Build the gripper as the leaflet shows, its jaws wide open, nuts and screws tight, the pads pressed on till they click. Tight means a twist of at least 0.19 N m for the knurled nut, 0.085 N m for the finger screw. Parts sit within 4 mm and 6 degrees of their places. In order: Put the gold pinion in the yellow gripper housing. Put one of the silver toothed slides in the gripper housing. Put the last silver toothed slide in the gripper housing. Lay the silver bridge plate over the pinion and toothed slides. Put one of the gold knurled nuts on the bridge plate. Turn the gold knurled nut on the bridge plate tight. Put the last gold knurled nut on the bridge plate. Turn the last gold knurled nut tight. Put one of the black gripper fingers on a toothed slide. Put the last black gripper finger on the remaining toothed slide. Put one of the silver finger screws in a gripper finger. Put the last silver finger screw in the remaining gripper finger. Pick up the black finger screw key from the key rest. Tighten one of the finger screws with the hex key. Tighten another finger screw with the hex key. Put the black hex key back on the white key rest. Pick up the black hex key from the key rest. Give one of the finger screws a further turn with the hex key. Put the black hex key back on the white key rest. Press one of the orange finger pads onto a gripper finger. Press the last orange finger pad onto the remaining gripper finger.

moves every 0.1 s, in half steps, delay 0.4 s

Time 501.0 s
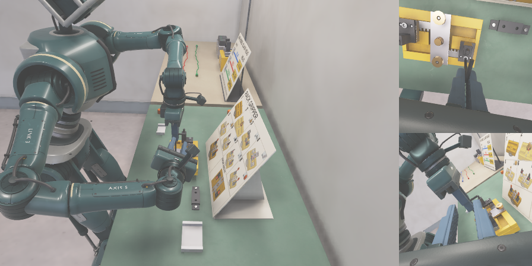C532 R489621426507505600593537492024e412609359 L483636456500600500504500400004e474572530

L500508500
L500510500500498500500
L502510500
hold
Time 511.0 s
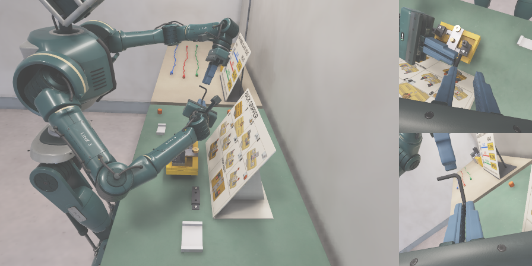C532 R506622496507509599591541490004e450628390 L507606510465584459473533591026e470579577

R496512458480506530500 L482508526518470508500
R496510456480508528500 L482506526518470508500
R496510456478510528500 L482508526518468508500
R496512456478512528500 L482508526518468506500
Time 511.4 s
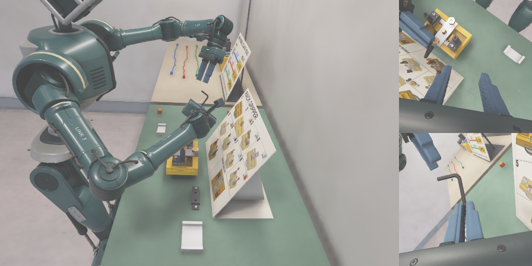C532 R505624487507524597580557480004e449618382 L503607516468588464450517585043e467576583

R498512456480512528500 L482508526516468506500
R496512456480512528500 L482510526516468506500
R496512456480514528500 L482512524518468506500
R496514456480516526500 L482512524518468506500
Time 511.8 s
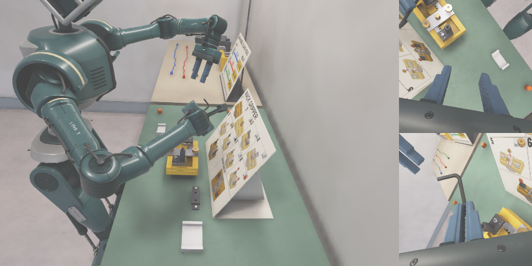C532 R504626476507542590561570463004e447607374 L499609523471591470428501570043e463575590

R496514456480516526500 L482512524516468504500e480492522
R496514456478518524500 L482512524516468502500e478488522
R496514456478518524500 L482512524516468504500
R496514456480520522500 L484512524514466504500
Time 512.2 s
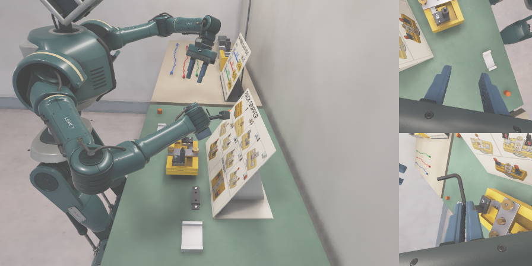C532 R504628467506554584543574448004e446602371 L495611528474593474415490552043e460574594

R498514454480520522500 L484514524514466502500
R496516454480520522500 L482514524516468502500
R498516456480522520500 L482514522516468502500
R498516456478524520500 L482514522514466500500
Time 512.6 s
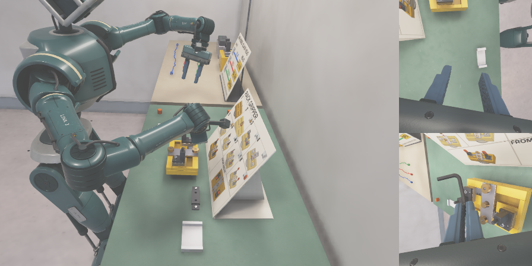C532 R503631458506568573521571433004e444597369 L491614533477595479405483527043e455572598

R496516456478524518500 L482516522514466500500
R496516456480524516500 L482516522514466500500
R496516454480524516500 L482516522514466500500
R496518454480526516500 L482516522512466500500
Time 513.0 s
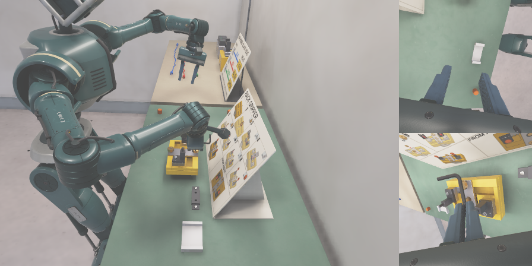C532 R502635447505579561497562421004e442594367 L487617538480597485402479500043e451572602

R496518456478526514500 L484516522512466498500
R498518458478526514500 L484516522514466498500
R498518456480528512500 L482516520512466498500e482496512
R498520456480528510500 L482518520512466498500e480496514
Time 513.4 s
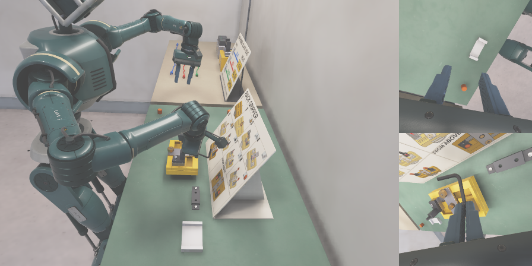C532 R501639436505589546471545416004e440591365 L483621543483598491407481468043e446573607

R496520456478528510500 L484518520512466496500
R496520458478528508500 L484518520512464496500
R496522458480530508500 L484518520512464496500
R496522458480530506500 L484520520512466496500
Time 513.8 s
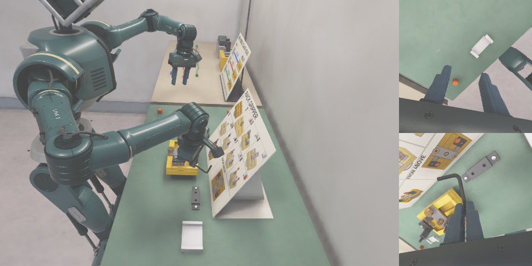C532 R500643428504594532453530417004e439590365 L480624547486599495417486446043e443573609

R498522458478528504500e498494498 L484520520510466494500
R498524460478528504500e504494502 L482520520510466494500
R498524460480530504500 L482520518510466494500
R496526460480530502500 L484520518510466494500
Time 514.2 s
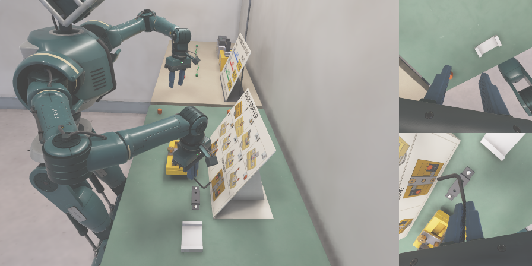C532 R499647418503599517433514427004e439589364 L476628552490599501434494425043e439573612

R496526462478530500500 L486520518510466492500
R496526464478530498500 L484520518510466492500
R498528464478528498500 L484522518508464492500
R498530464478528496500 L484522518508464492500
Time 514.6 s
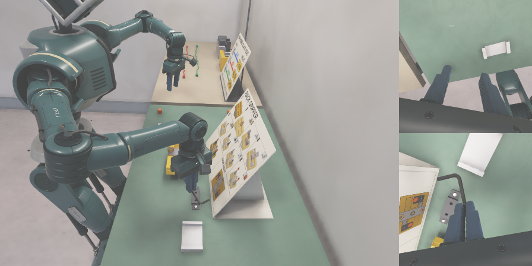C532 R499653408502600498416501445004e439589364 L472634556493599507460504409043e434575615

R498530466478530494500 L486522516508466492500
R498532470480530494500 L486522516508466490500
R498534472480528494500 L484522516508466490500
R498532474480526492500 L484522516508466490500
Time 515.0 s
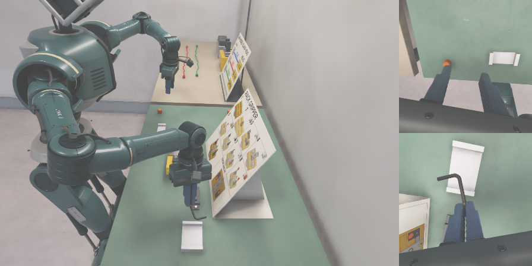C532 R498660400502598481406495466004e440591365 L468638561496599513487512402043e431578617

R498530478480524492500 L486524516508466488500e488502506
R498530484484520492500 L486524516506466488500
R498528488490514494500 L486522516506466488500
R498522494494506498500 L486524514506466488500
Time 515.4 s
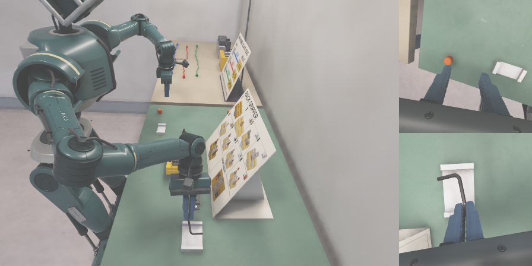C532 R498666394501595468401496485004e441593366 L465643564499598518510518402043e429579618

L486524514506466488500
L488524514506466486500
L488526514506468486500
L486526512506468486500
